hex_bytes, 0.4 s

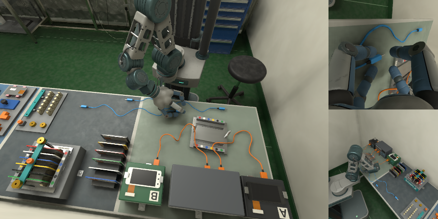R 74 658 427, 70 71 -6, 44 -50 -75, 43, tips 0 -31 157, 31 0 157, 0 31 158, -31 0 157. Base. Camera 689, 0 84 54, 100 0 0

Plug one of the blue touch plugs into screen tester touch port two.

7DA7D383A800800800F7B8008DC7A86CA8007698006C8766938800768800800800
